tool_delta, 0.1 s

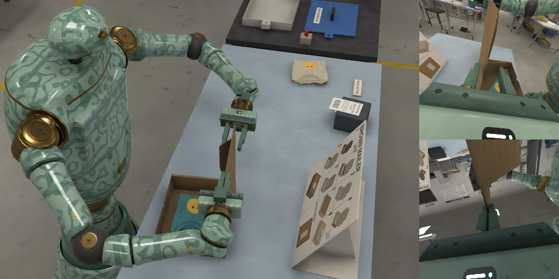R 27 1049 1037, 15 0 99, -99 1 15, 2. L 52 1129 1255, -25 31 -92, -96 1 27, 39. Base. Camera 1366, -1 66 75, 100 1 0

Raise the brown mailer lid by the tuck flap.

R500500500500500500498 L498504492500500500508 B500500500
